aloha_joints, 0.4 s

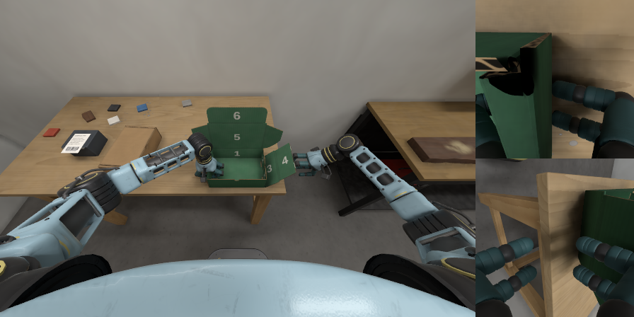R joints 23 48 -32 79 96 -75 -87, 464 -243 899, 0 67 -74, 1 74 67, 41, tips 19 -29 113, 19 29 113, -19 28 113, -19 -28 113. L joints 47 29 -72 84 54 -81 -39, 467 127 846, 1 -1 -100, 0 100 -1, 8, tips 19 4 107, 19 -20 107, -19 -20 108, -19 3 107. Torso joints 806. Base. Head 0 56. Camera 121 0 1494, 56 0 -83, 0 -100 0
[0.819, 0.512, -1.249, 1.462, 0.939, -1.407, -0.682, 0.07, 0.019, 0.004, 0.107, 0.019, -0.020, 0.107, -0.019, -0.020, 0.108, -0.019, 0.003, 0.107, 0.400, 0.844, -0.563, 1.382, 1.668, -1.314, -1.511, 0.37, 0.019, -0.029, 0.113, 0.019, 0.029, 0.113, -0.019, 0.028, 0.113, -0.019, -0.028, 0.113, 0.806, 0.000, 0.000, 0.000, -0.001, 0.978]

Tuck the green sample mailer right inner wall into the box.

[0.819, 0.492, -1.261, 1.433, 0.929, -1.405, -0.683, 0.06, 0.019, 0.004, 0.107, 0.019, -0.020, 0.107, -0.019, -0.018, 0.107, -0.019, 0.002, 0.106, 0.497, 0.822, -0.658, 1.638, 1.470, -1.326, -1.143, 0.36, 0.019, -0.028, 0.113, 0.019, 0.029, 0.113, -0.019, 0.028, 0.114, -0.019, -0.029, 0.113, 0.806, 0.000, 0.000, 0.000, -0.003, 0.976]
